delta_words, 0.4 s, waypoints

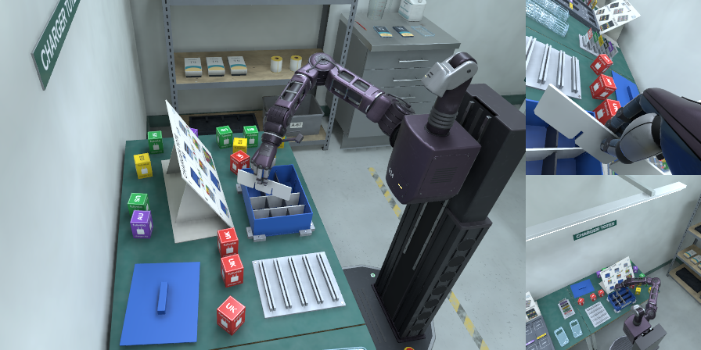R 54 834 951, -5 99 -11, -40 -12 -91, 0, tips 12 34 104, 19 44 106, 5 45 105, -8 35 47, -19 35 42. Base. Camera 998, 4 65 76, 100 -6 0

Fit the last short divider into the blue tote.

R right 26 down 6 away 88 ccw 30t501515494i499491497m500493497r500500500l500500500 B500500500
